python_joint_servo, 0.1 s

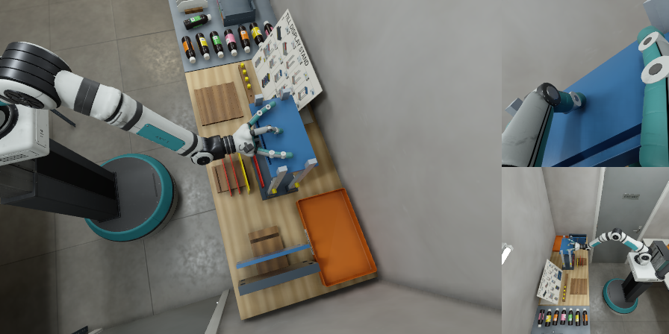R joints 22 61 82 -26 -56 -165, 875 -225 327, 100 -1 1, 1 0 -100, 8, tips 0 -12 143, 89 -29 145, 6 10 143, -7 10 144, -89 -29 145. Torso joints 838. Base. Camera 677 -525 1026, 11 29 -95, 96 -26 3
arm.servo_j([0.378, 1.060, 1.427, -0.450, -0.981, -2.873])
arm.gripper.move(0.008)
arm.move_thumb(0.000, -0.012, 0.143)
arm.move_index(0.089, -0.029, 0.145)
arm.move_middle(0.006, 0.010, 0.143)
arm.move_ring(-0.007, 0.010, 0.144)
arm.move_little(-0.089, -0.029, 0.145)
torso.move(0.838)
base.move(0.000, 0.000, 0.000)

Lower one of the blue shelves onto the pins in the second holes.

arm.servo_j([0.378, 1.140, 1.380, -0.438, -1.014, -2.886])
arm.gripper.move(0.004)
arm.move_thumb(-0.002, 0.010, 0.127)
arm.move_middle(0.009, -0.006, 0.136)
arm.move_ring(-0.003, -0.009, 0.131)
arm.move_little(-0.090, -0.029, 0.145)
